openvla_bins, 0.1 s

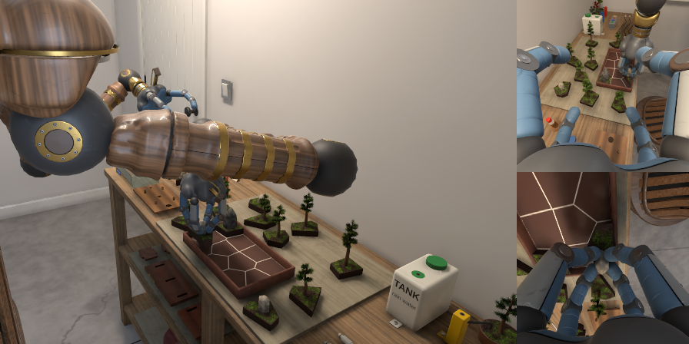R -163 157 1155, -7 92 39, -96 -17 22, 20, tips 0 -19 179, 16 0 178, 0 21 179, -22 0 178. L -272 -169 1323, 69 58 -42, -24 -37 -90, 132, tips 0 76 179, 76 0 179, 0 -76 179, -75 0 179. Base. Camera 690, 6 -92 -38

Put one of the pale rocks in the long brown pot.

128 128 128 129 129 128 7 128 128 128 128 128 128 128 128 128 128 128 128 128 128 128 128 128 128 172 128 128 128 128 128 128 128 128 128 128 128 128 128 128 128
